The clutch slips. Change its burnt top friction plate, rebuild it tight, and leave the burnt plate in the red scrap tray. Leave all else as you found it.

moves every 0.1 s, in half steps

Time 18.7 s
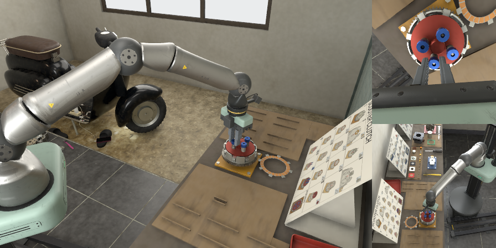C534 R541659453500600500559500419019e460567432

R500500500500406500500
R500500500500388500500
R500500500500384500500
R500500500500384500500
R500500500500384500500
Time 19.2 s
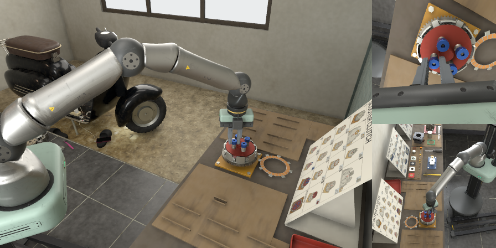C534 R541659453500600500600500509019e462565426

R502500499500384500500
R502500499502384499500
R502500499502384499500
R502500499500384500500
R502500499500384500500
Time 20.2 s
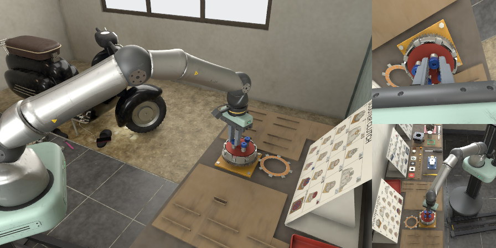C534 R541659453500600500431500572019e467566413

R501500502500384500500
R501500502501384502500
R501500502501384502500
R501500502502384499500
R501500502502384499500
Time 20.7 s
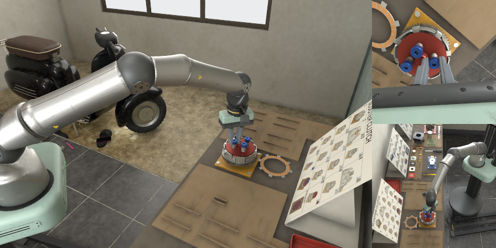C534 R541658453500600500402500479019e470568407

R500500500501384502500
R500500500501384502500e511518475
R500500500500384500500
R500500500500384500500
R500500500501392502500
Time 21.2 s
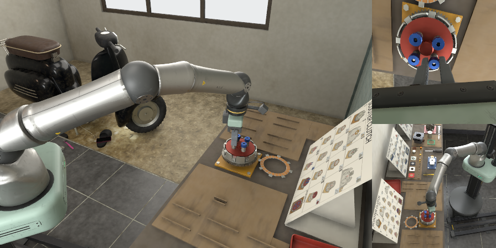C534 R541658453500600500488500401019e472572401

R500500500501434502500
R500500500500480500500
hold
R500500500500500500500
R500500500500500500510
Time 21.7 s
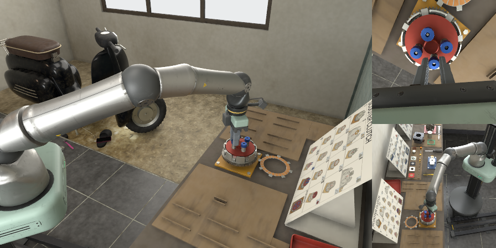C534 R541658453500600500517500401019e473573400

hold
hold
hold
R498502501500508500500
R498502501500550500500
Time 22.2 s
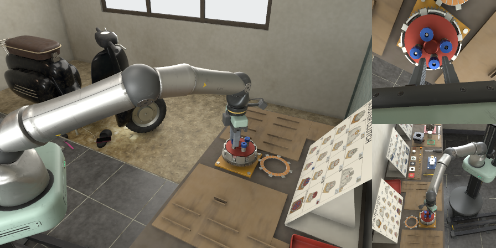C534 R541659453500600500514500401029e472573400

R500500500500594500500
R500498500500612500500
R500498500500614500500
R500500500500616500500e495492515
R500500500500618500500
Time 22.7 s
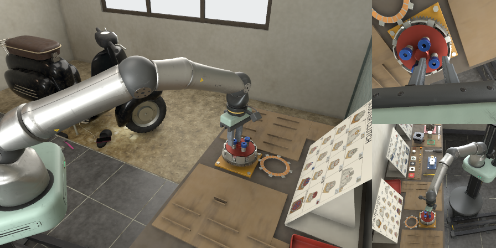C534 R541659453500600500423500436029e471570405

R500500500500616500500
R500500500500616500500
R500500500498616501500
R500498500500614500500
R500500500500616500500
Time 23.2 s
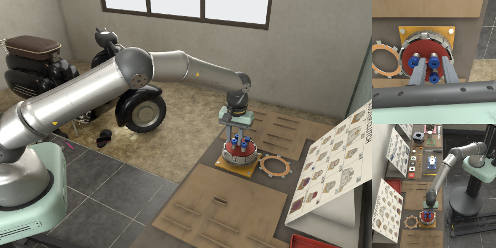C534 R541658453500600500415500552029e468567411

R500500500500616500500
R501500502500616500500
R500500500500616500500
R500500500500616500500e494498517
R500500500500616500500
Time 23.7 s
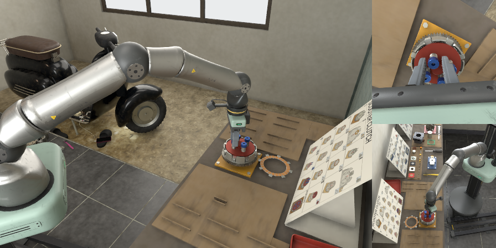C534 R541659453500600500511500599029e465565417

R499500498500614500500
R500500500500614500500
R500500500500616500500
R500500500500616500500
R500500500500616500500
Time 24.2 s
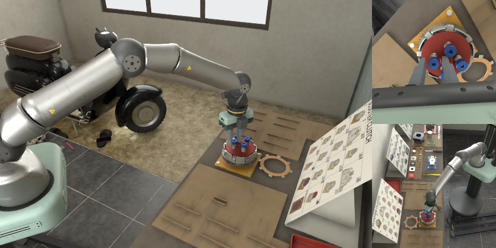C534 R541658453500600500594500534029e463565424

R500502500500616500500
R500502500500616500500
R500500500500616500500
R500498500500616500500
R500500500500608500500
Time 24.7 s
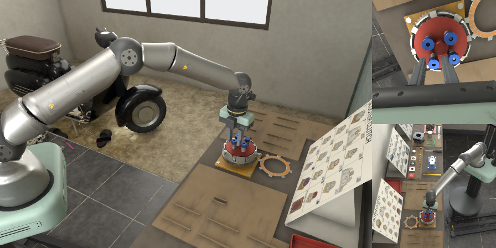C534 R541658453500600500572500430029e460566430

R500500500500566500500
R500500500500522500471
hold
hold
hold
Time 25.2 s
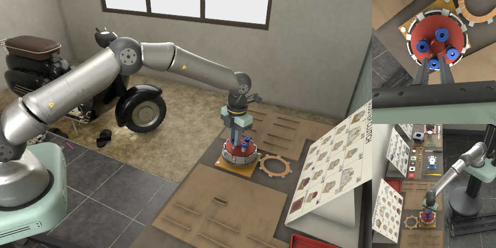C534 R541658453500600501557501418018e459567432

R500500500500490500500
R500500500500450500500
R500500500500406500500
R500500500500388500500
R500500500500384500500
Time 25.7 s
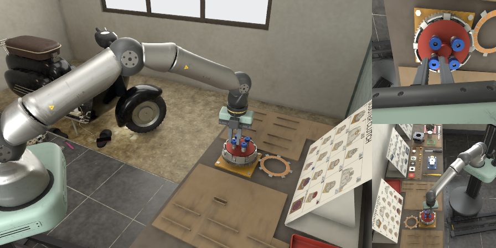C534 R541658453500600500597500476018e461566429

R500500500500384500500e511494471
R500500500500384500500
R500500500502384499500
R500500500502386499500
R500500500500386500500
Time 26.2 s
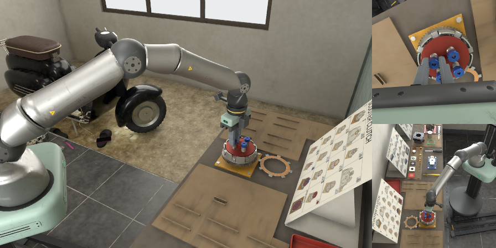C534 R541658453500600500572500569018e463565422

R502500499501384502500
R502500499501384502500
R500500500500384500500
R500500500500384500500
R501500502500384500500
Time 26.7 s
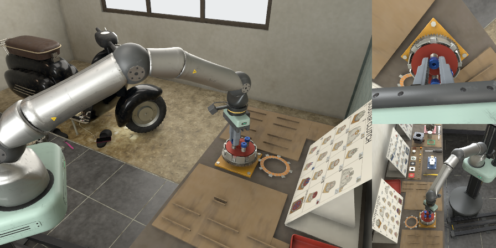C534 R541658453500600500458500591018e466565415

R501500502500384500500
R501500502500384500500
R501500502501384502500
R501500502501384502500e512514468
R501500502503384501500
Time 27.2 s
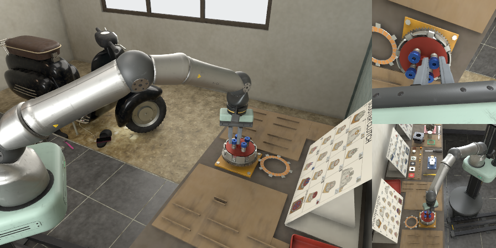C534 R541658453500600500400500502018e469568409

R501500502503384501500
R501500502500382500500
R501500502500384500500
R500500500500384500500
R500500500500384500500
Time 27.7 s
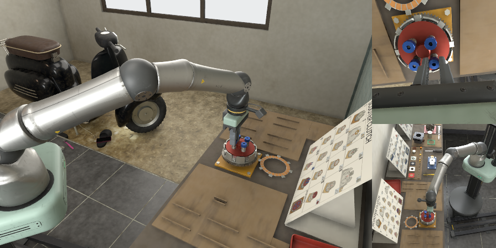C534 R541658453500600500446500416018e471571403

R498500501501384502500
R500500500501394502500
R500500500500434500500
hold
hold
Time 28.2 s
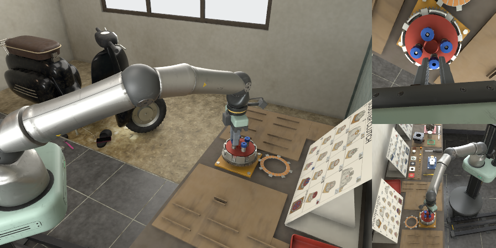C534 R541658453500600500517500401018e472573400

R500500500500500500500
hold
R500500500500500500510
hold
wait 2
R500502500500508500500
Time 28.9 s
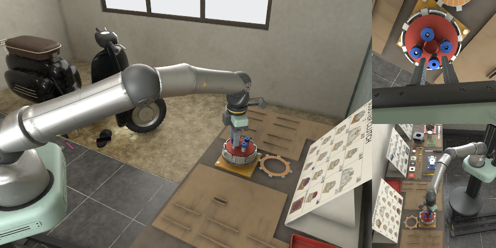C534 R541658453500600500517500401028e472573400

R500502500500550500500
R500500500500594500500
R498498501500612500500
R498498501500616500500e495490512
R500500500500616500500
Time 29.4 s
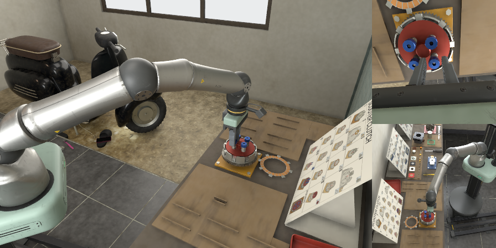C534 R541658453500600500439500421028e471570403

R500500500500616500500
R501500502500616500500
R500500500500616500500
R500500500500616500500
R500500500500616500500
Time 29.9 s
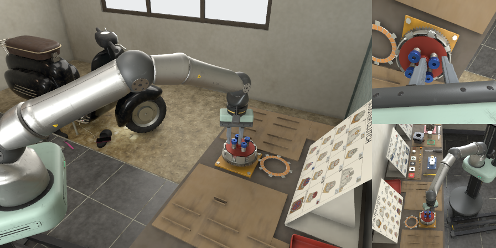C534 R541658453500600500402500521028e469567409

R500500500500616500500
R500500500500616500500
R500500500500616500500
R500500500500616500500
R500498500501616502500
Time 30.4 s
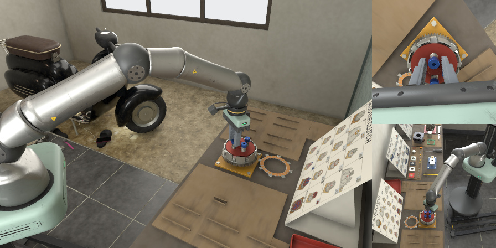C534 R541658453500600500477500597028e466565416

R500500500501614502500
R500500500500614500500e494498517
R500500500498616501500
R501500497498616501500
R498502501500614500500
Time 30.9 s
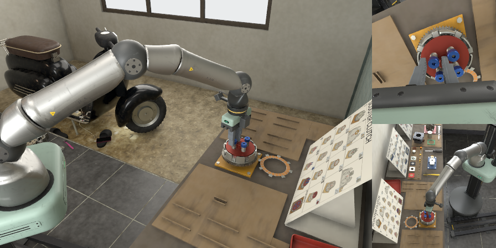C534 R541658453499600500578501563028e464565422

R498500501500616500500
R502500499499616498500
R500502500499616498500
R500500500500616500500
R500500500500616500500
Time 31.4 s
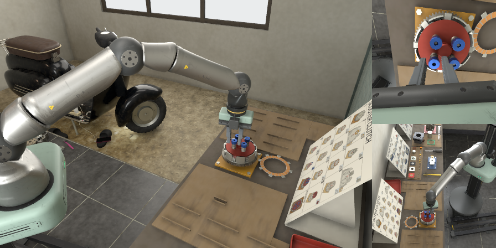C534 R541658453500600500590500457028e461566429

R500500500500608500500
R498498501500566500500
R500500500500522500472
hold
hold
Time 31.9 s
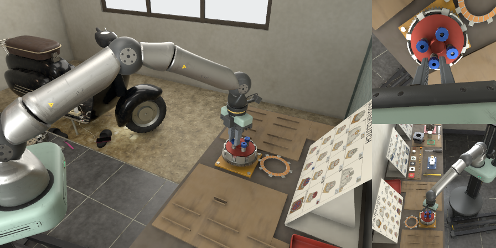C534 R541658453500600500557500418019e459566432

R500500500
R500500500500490500500
R500500500500450500500
R500500500500406500500
R500500500500386500500
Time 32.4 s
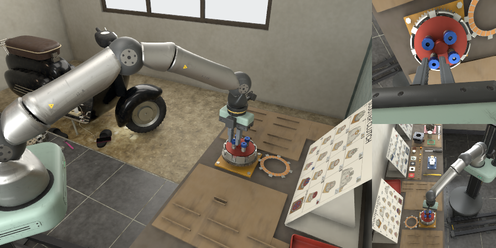C534 R541658453500600500583500445019e460566430

R500500500500384500500
R500500500500384500500
R500500500500384500500
R500500500500384500500e512496468
R500500500500384500500
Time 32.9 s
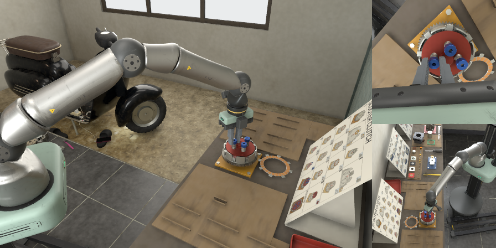C534 R541658453500600499586500552019e463565423

R500500500501384502500
R500500500501384502500
R500500500501384502500
R500500500500384500500
R500500500500384500500
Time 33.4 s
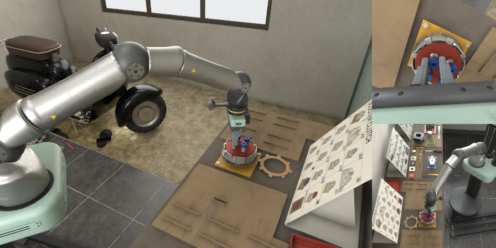C534 R541658453500600500502500600019e466565416

R500500500501384502500
R500500500501384502500
R500500500500384500500
R500500500500384500500
R500500500501386502500
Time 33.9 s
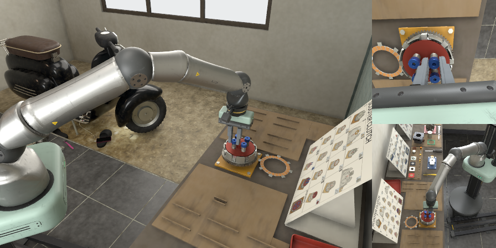C534 R541658453500600500406500534019e468567410

R500500500501384502500
R500500500500384500500
R500500500500384500500e511514475
R500500500501384502500
R500500500500384500500
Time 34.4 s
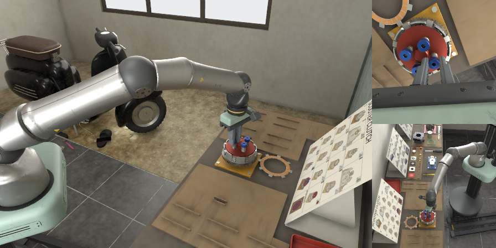C534 R541658453500600500428500430019e471570404

R500500500500384500500
R500500500500384500500
R500500500500392500500
R500500500500434500500
R500500500500478500500
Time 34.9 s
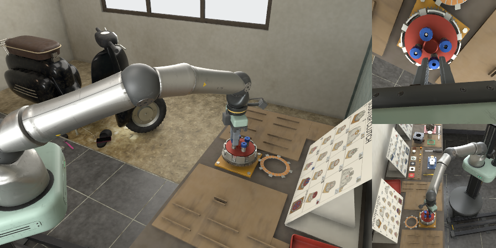C534 R541658453500600500516500401019e472573400

hold
hold
R500500500500502500510
hold
hold
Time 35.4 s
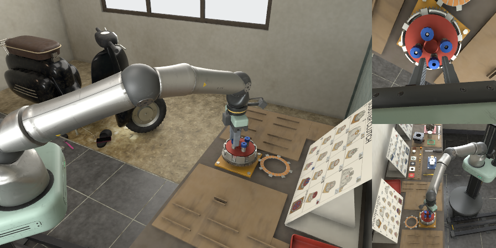C534 R541658453500600500517500401029e472573400

hold
R500500500500508500500
R500500500500548500500
R500500500500592500500
R500500500500612500500e496492514
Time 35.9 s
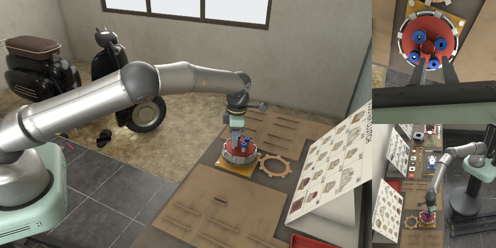C534 R541658453500600500480500402029e472571402

R500500500500616500500
R500500500500616500500
R500498500500616500500
R501500502500616500500
R500500500500616500500
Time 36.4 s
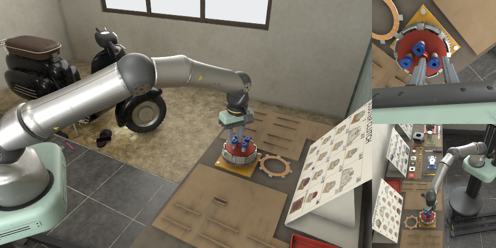C534 R541658453500600500403500476029e470568407

R498500501500616500500
R500500500500616500500
R500500500501616502500
R500500500501606502500
R500500500498566501500
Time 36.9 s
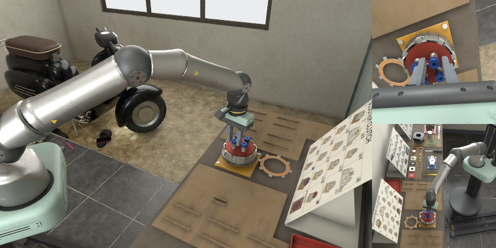C534 R541658453500600500434500575029e467566413

R500500500500522500471
hold
hold
hold
R500498500500490500500
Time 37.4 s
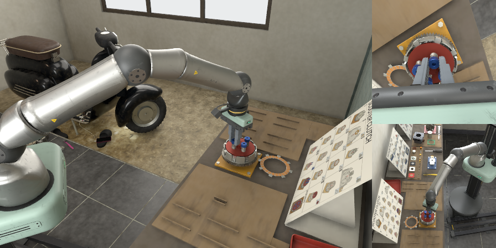C534 R541658453500600501442500581018e467566414

R500500500500450500500
R500500500500406500500e509508476
R500500500500388500500
R500500500500386500500
R500500500499384498500
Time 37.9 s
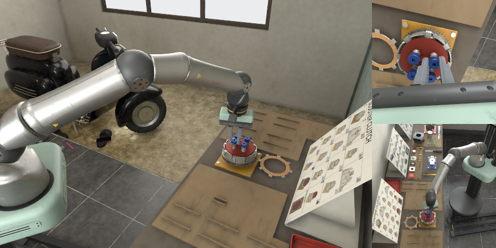C534 R541658453499600500401499512018e469568409

R500500500500384500500
R500500500500384500500
R500500500502384499500
R500500500502384499500
R500500500500384500500
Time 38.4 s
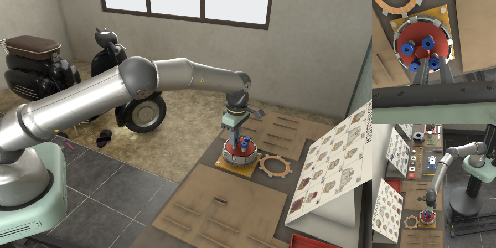C534 R541658453500600500446500416018e471570403

R500500500500384500500e509518476
R502498499500394500500
R500494500501434502500
R501490502500478500500
R500494500
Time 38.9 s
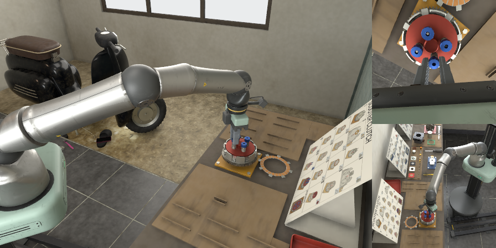C534 R541657453500600500517500402018e472573400

hold
hold
R500488500
R501478497500506500500
R502472478500532500500
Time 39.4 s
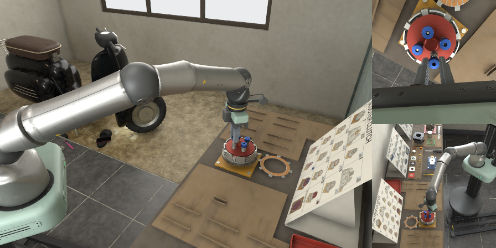C534 R541654453500600500515500401018e472571400

R500472456501562502500
R499478434501584502500
R499490418500598500500
R501500412500602500500
R501506412500602500500
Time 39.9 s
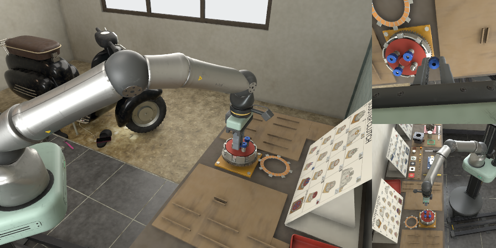C534 R541650434500600501439500421018e468561390

R502514414500604500500
R501520417500604500500
R500530419500602500500e497494474
R501538421498602501500e498500480
R502552430501604502500
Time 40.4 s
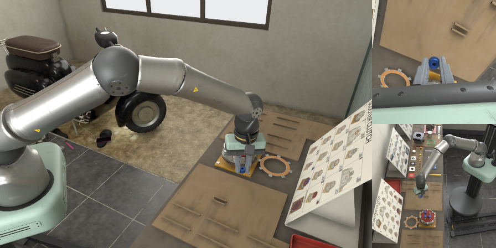C534 R541656413500600500400500499018e465557383

R501562444500602500500
R500570459498598501500
R500570475500592500500
R500560488500574500500
R499542498500552500500
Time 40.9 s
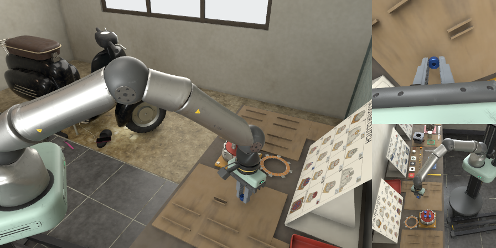C534 R541675400500600501444499583018e469564386

R501528502499534498500
R500518500500524500500
R500510500500514500500
R500504500500504500510
hold
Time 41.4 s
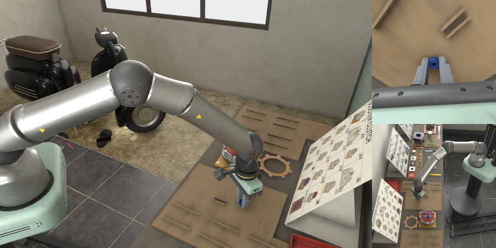C534 R541680401500600500462500593024e470566388

hold
hold
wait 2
R500470500
R500440500500506500500
R501430506500536500500
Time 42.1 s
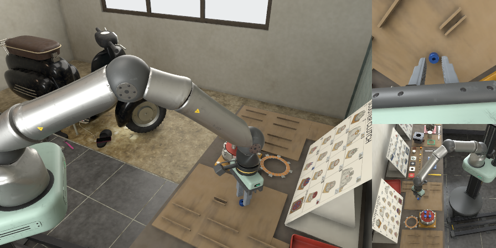C534 R541673401501600500464500593028e468562388

R503434514500570500500
R507434533500590500500
R509438548501600502500
R514448561501602502500
R516456569500604500500
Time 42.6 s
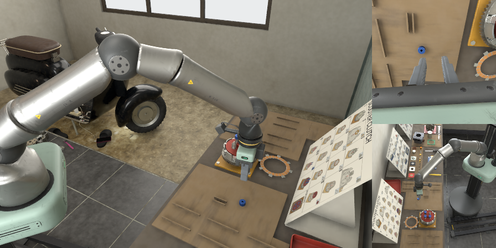C534 R543657409500600501537499593028e464555401

R516466576498604501500
R517476578500602500500
R518482580500602500500
R518486580500604500500
R520492583500604500500
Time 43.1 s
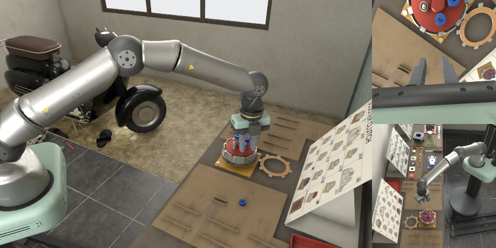C534 R548649433500600500600500509028e464562418

R518498584500602500500
R516506581500600500500
R517510573502596499500
R515518558502580499500
R508522539500560500500
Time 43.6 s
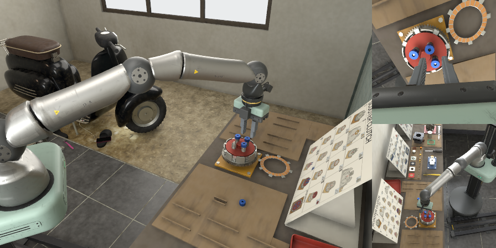C534 R553650454500600500568500427028e467581428

R505516520500534500500
hold
hold
hold
hold
